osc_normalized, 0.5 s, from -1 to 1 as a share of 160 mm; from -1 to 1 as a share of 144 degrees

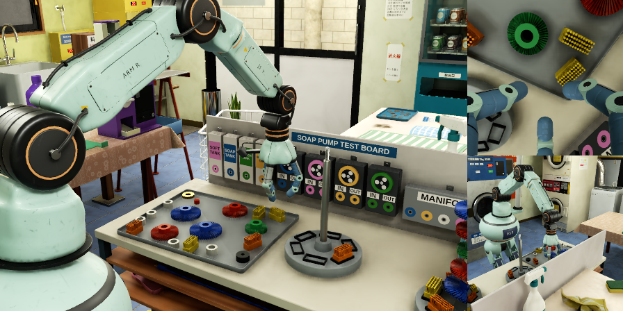R 590 -95 854, 3 -1 -100, 100 1 3, 43, tips 0 -29 146, 26 15 146, -25 15 146. Base. Camera -434 -653 1359, 78 53 -33, 56 -83 -2

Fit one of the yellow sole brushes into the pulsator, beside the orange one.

[0.233, 0.107, -0.158, 0.002, -0.002, -0.080, 0.40, 0.000, 0.000, 0.000, 0.000, 0.000, 0.000, 0.000, 0.000, 0.000, 0.000, 0.000, 0.000]
